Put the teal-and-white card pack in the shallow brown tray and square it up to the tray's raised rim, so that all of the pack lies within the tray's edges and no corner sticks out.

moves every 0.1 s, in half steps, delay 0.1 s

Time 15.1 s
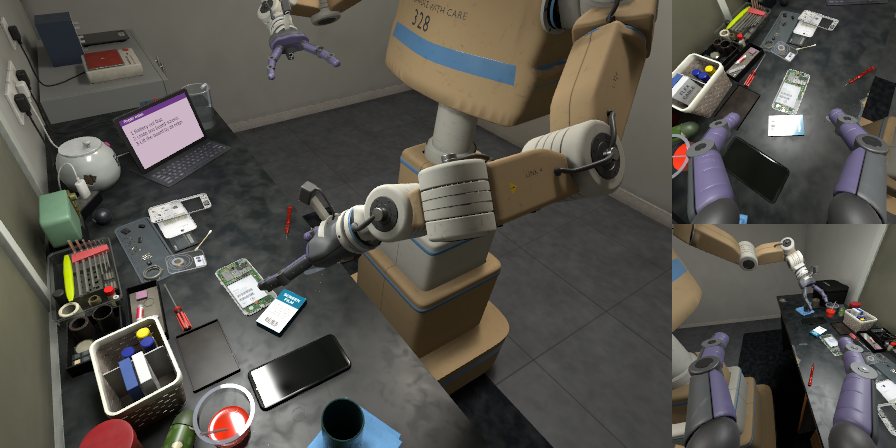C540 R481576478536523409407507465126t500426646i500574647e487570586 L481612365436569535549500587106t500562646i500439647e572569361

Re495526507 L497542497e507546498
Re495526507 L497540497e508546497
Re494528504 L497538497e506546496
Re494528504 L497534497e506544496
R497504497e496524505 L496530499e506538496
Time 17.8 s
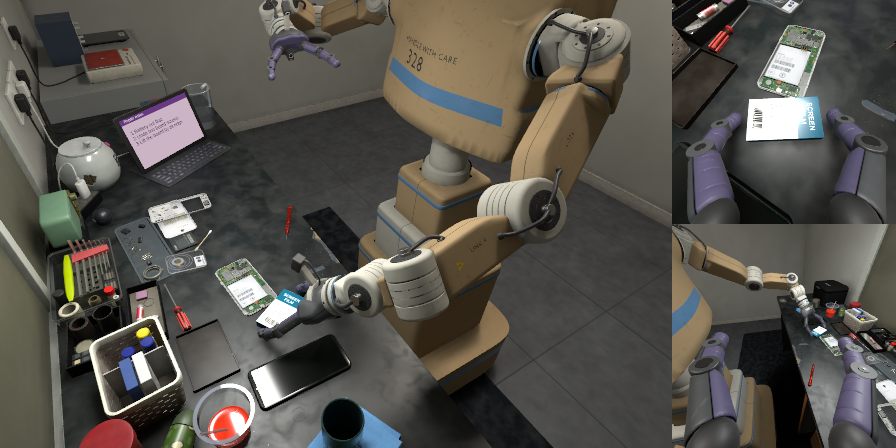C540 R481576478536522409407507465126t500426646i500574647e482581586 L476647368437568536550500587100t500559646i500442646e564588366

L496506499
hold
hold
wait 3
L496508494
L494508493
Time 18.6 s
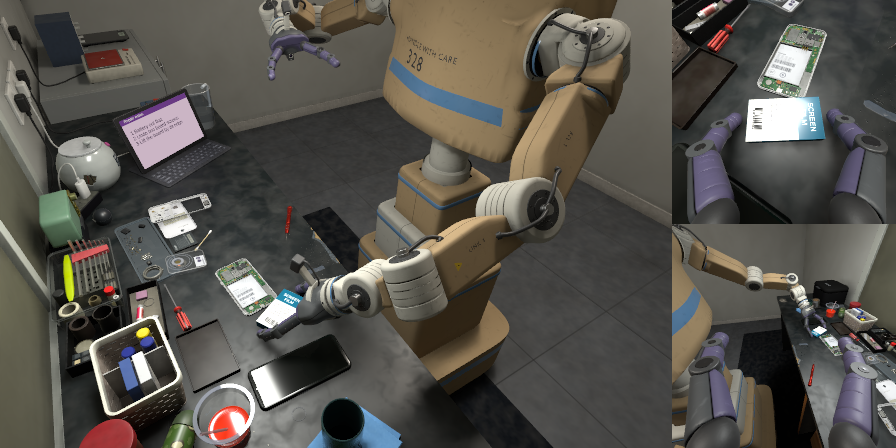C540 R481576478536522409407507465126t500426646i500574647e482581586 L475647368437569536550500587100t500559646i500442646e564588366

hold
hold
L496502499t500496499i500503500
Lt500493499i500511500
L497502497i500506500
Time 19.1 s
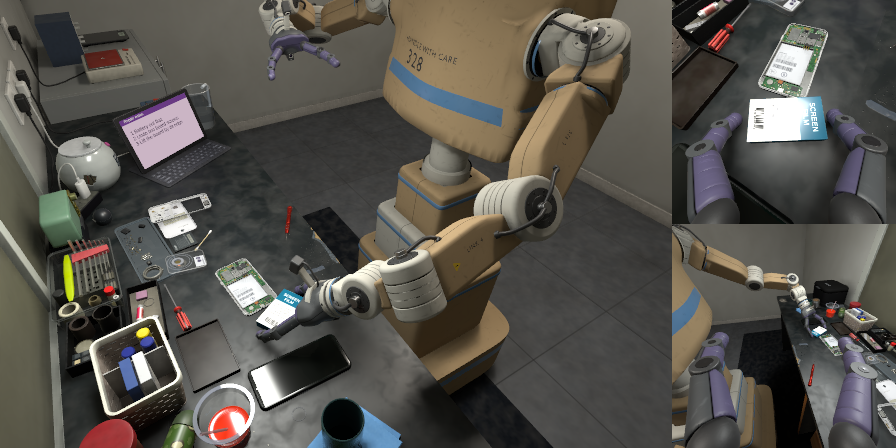C540 R481576478536522409407507465126t500426646i500574647e482581586 L475647368437568536550500587099t500558646i500442646e564588366

Lt500498500i500506500
Lt500499500i500504500
Lt500498500
Lt500500501i500502500
Lt500487501i500522499
Lt500472498i500541492
Lt500464494i500550486
Lt500469496i500543490
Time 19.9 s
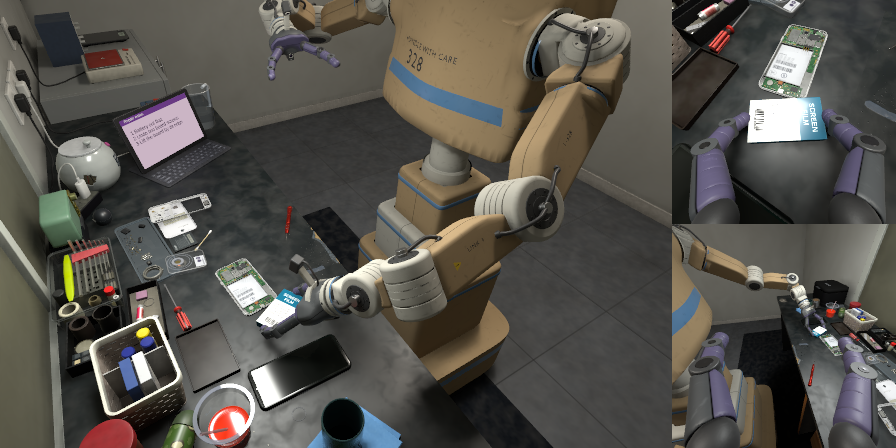C540 R481576478536522409407507465126t500426646i500574647e482581586 L475647368437568536550500587081t500551646i500453646e564588366

Lt500472497i500539492
L496500499500498500500t500479498i500531495
L494482498501494498500t500485500i500522498
L493464495501488498500t500488500i500518499
L490458492500478500500t500490500i500514499
L488464491500468500500t500491500i500513499
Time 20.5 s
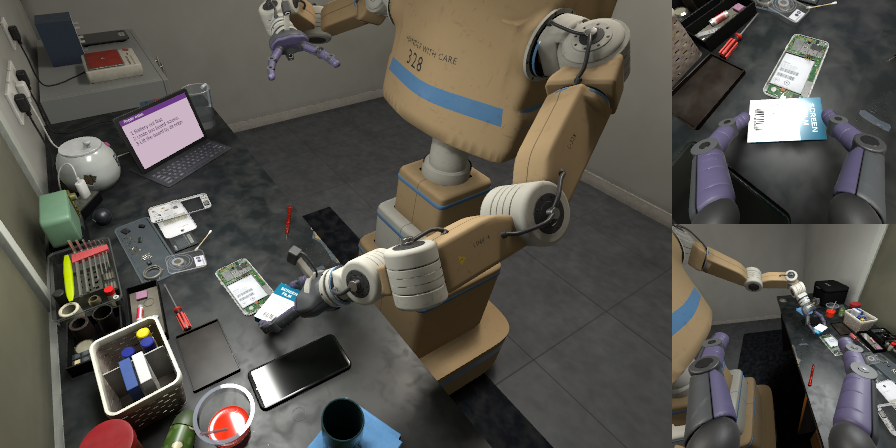C540 R481576478536522409407507465126t500426646i500574647e482581586 L474640367434569530541500591082t500552646i500453647e568591366

L485472490502464501500e535530503
L483478489501462503500t500489500i500516499e528526507
L481486488500462500500t500487500i500519499
L479488487500460500500i500520499
L477494487500460500500
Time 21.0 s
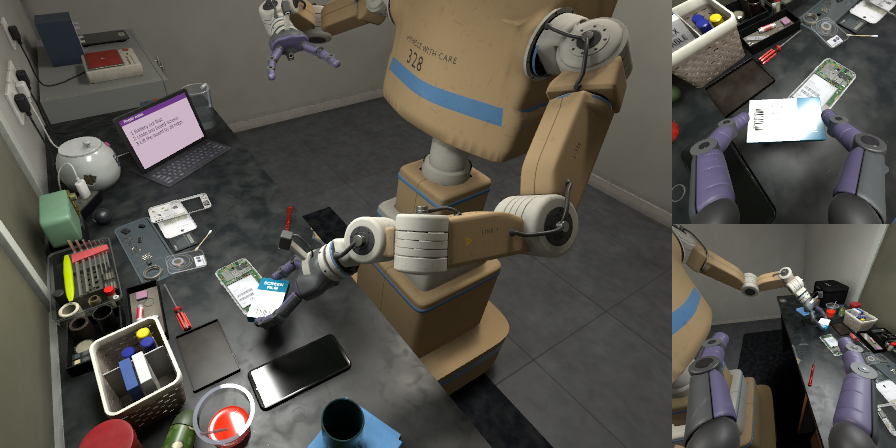C540 R481576478536522409407507465126t500426646i500574647e482581586 L471634364428569509511499599082t500552646i500452646e572596367

L477498487499462502500t500486500
L477502487500462500500t500487500
L477504487500462500500
L475508486498462499500
L477512487498462499500
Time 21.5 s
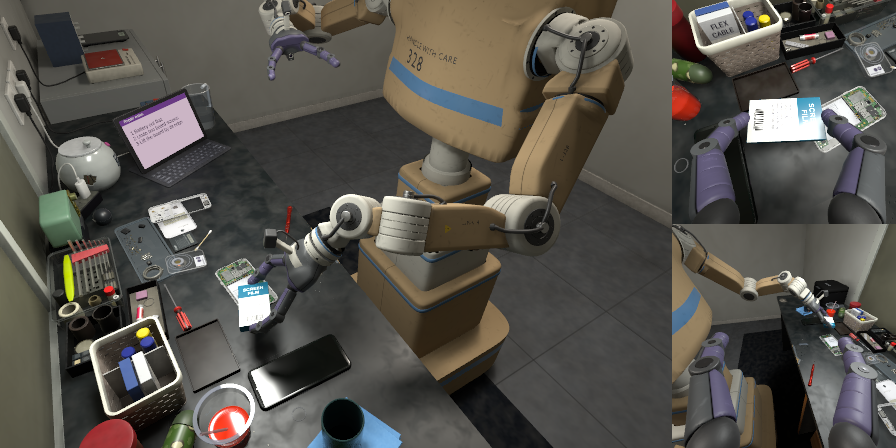C540 R481576478536522409407507465126t500426646i500574647e482581586 L465634360430569481473499596082t500552646i500452647e569601374

L481514488498466499500
L483516489498470499500
L483518489497474501500
L483518489499480502500
L487514490
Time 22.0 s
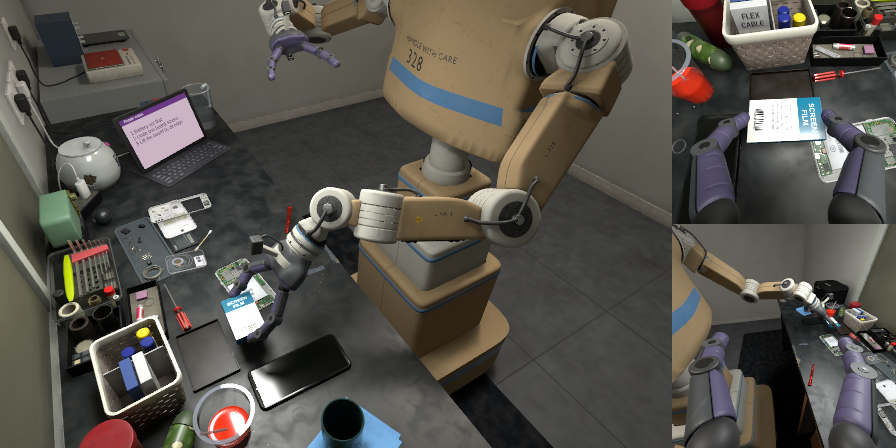C540 R481576478536522409407507465126t500426646i500574647e482581586 L461637357437569465451499587082t500552646i500452647e564600378

L491508494
L496506499498500499500
hold
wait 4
L501504498
hold
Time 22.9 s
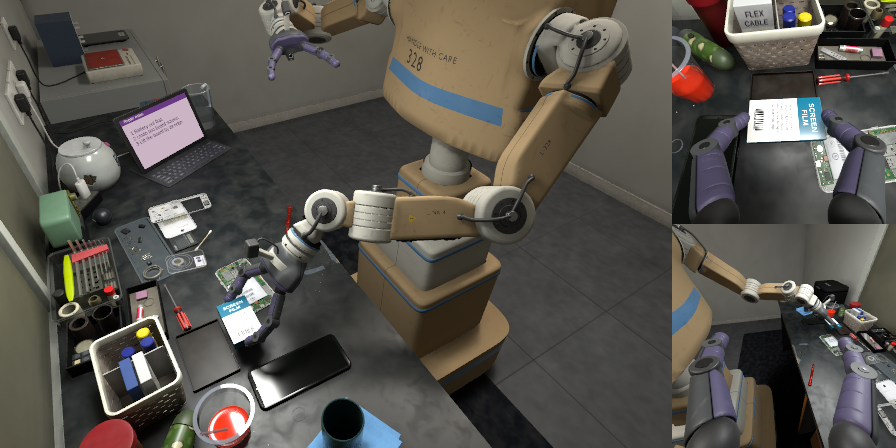C540 R481576478536522409407507465126t500426646i500574647e482581586 L460638357438569463449500586082t500552646i500452647e563600379

hold
hold
L481504488
L465506475
L452512468
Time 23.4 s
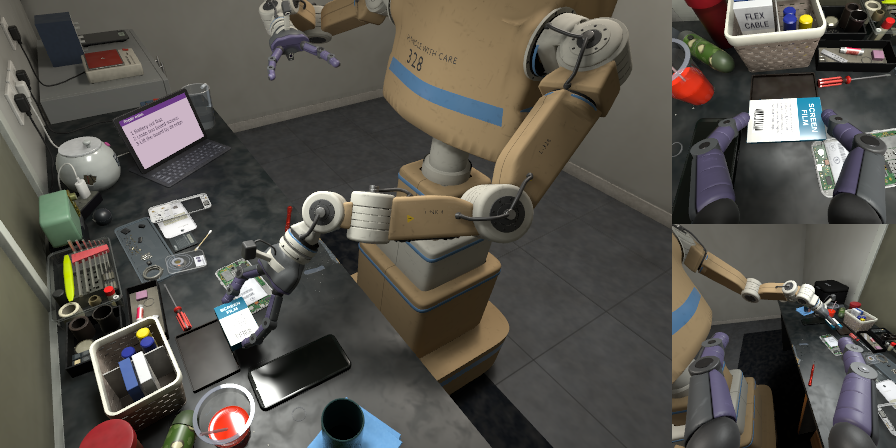C540 R481576478536522409407507465126t500426646i500574647e482581586 L458638355438569463449500586082t500552646i500452647e561599379

L449520465
L456526470500502500500
L466532478
L480532486
L490528492
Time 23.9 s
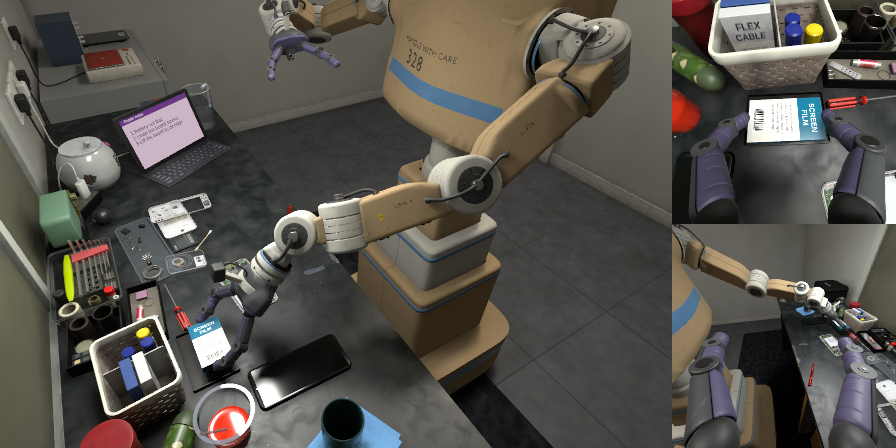C540 R481576478536522409407507465126t500426646i500574647e482581586 L447644349437569464450500586082t500552646i500452647e547588385

L499518497
L502510501
L504506501
L504506501
hold
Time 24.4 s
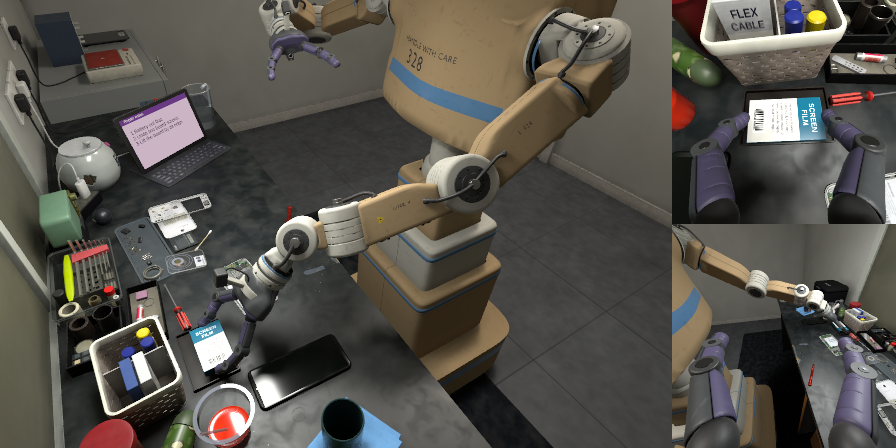C540 R481576478536522409407507465126t500426646i500574647e482581586 L449645349437569463450500586082t500552646i500452647e548590385

hold
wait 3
L495504496
hold
hold
L494506498
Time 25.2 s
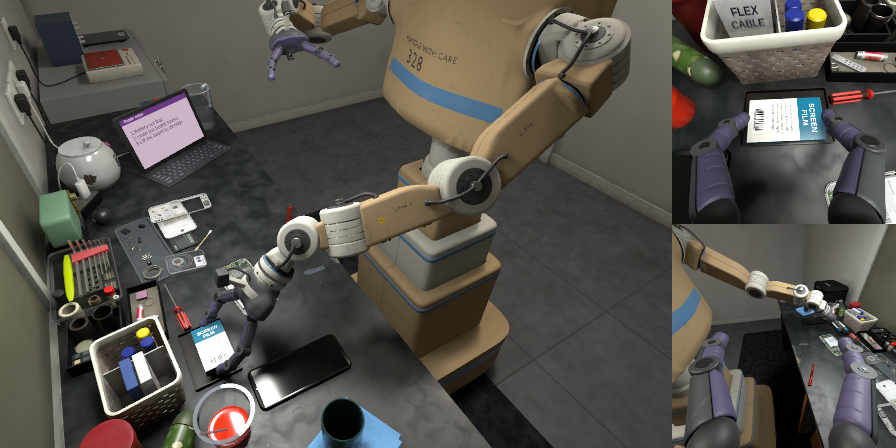C540 R481576478536522409407507465126t500426646i500574647e482581586 L449645349437569463450500586082t500552646i500452647e549590384

hold
Lt500490500i500515499
Lt500497500i500505500
Lt500501500i500499500
Lt500503500i500497500
Lt500503500i500497500
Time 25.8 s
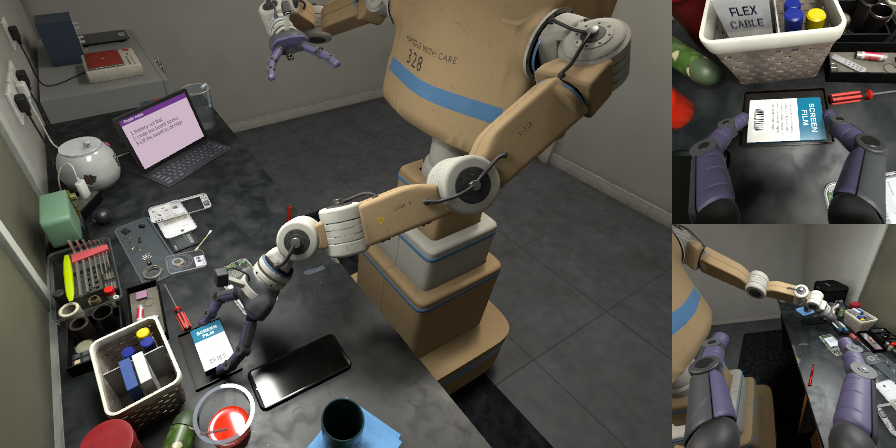C540 R481576478536522409407507465126t500426646i500574647e482581586 L449645349437569463450500586086t500553646i500451647e548590385

hold
Lt500501500i500498500
Lt500499500i500498500
L497502497t500498500
L499486497e514504482
L501468498e521504474
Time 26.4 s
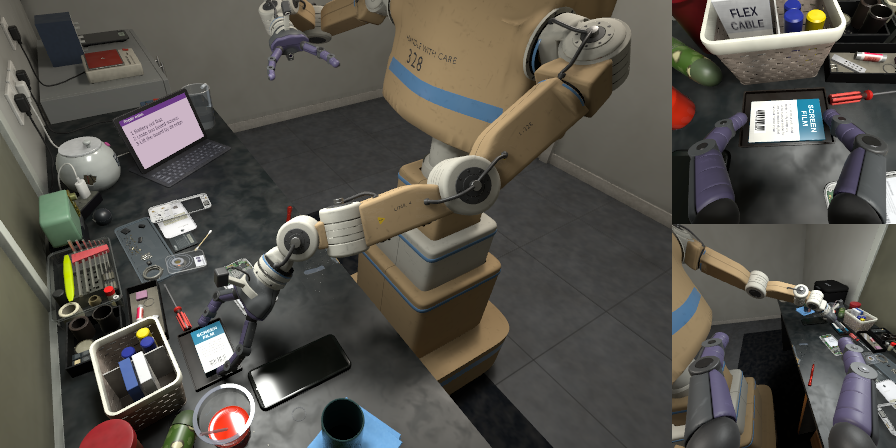C540 R481576478536522409407507465126t500426646i500574647e482581586 L449644349437569463449500586090t500554646i500448647e549590384

L505446504
L513432510
L525432512
L533444515
L530458516
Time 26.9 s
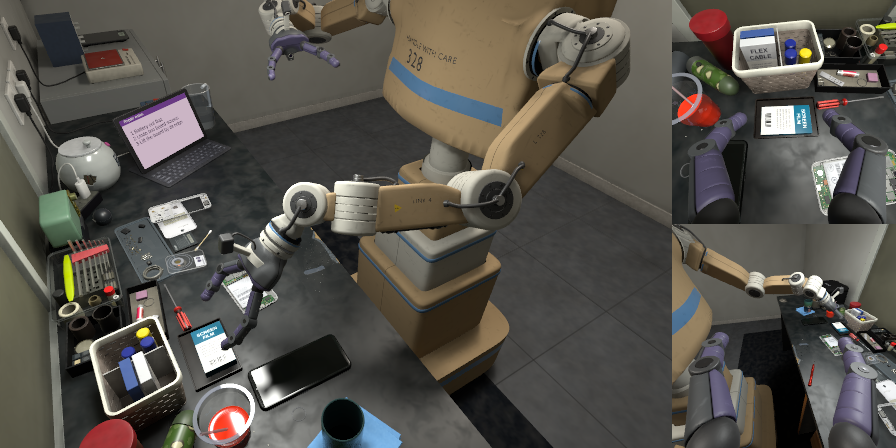C540 R481576478536522409407507465126t500426646i500574647e482581586 L453629352437568463450500586090t500554646i500447647e555592378

L526472515
L514488508
hold
hold
hold
hold
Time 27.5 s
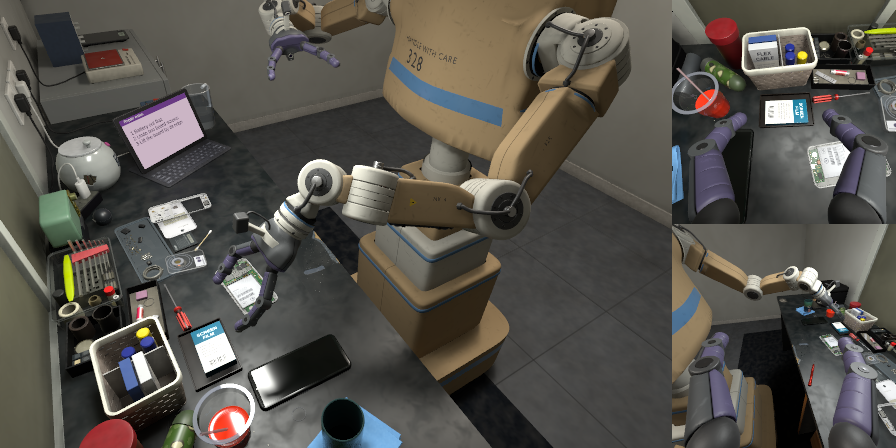C540 R481576478536522409407507465126t500426646i500574647e482581586 L458623355437569463449500586090t500554646i500447647e559596378

L500504500
hold
hold
hold
hold
hold
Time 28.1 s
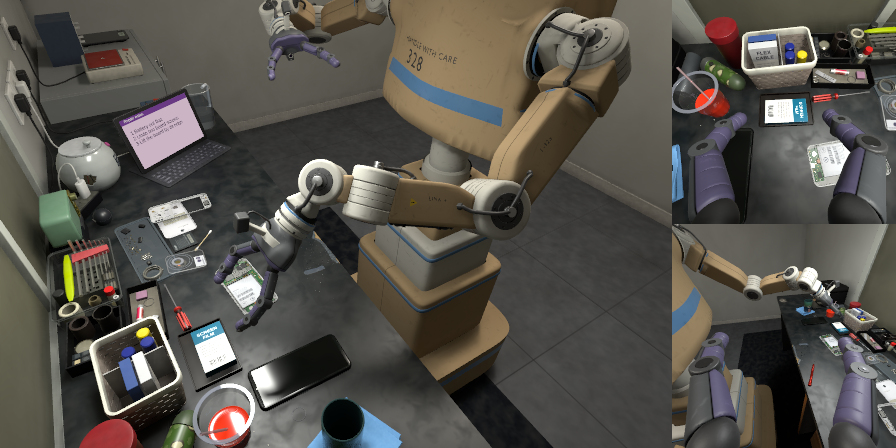C540 R481576478536522409407507465126t500426646i500574647e482581586 L458623355437569463449500586090t500554646i500447647e559596378

hold
hold
hold
hold
hold
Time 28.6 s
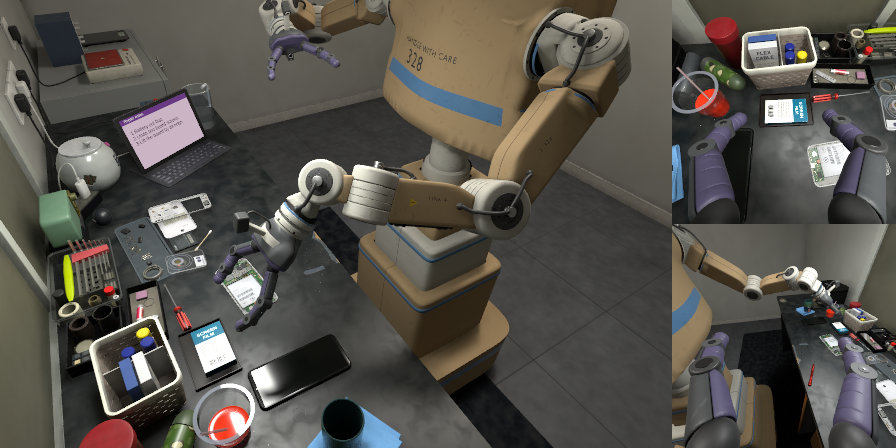C540 R481576478536522409407507465126t500426646i500574647e482581586 L458623355437569463449500586090t500554646i500447647e559596378

done
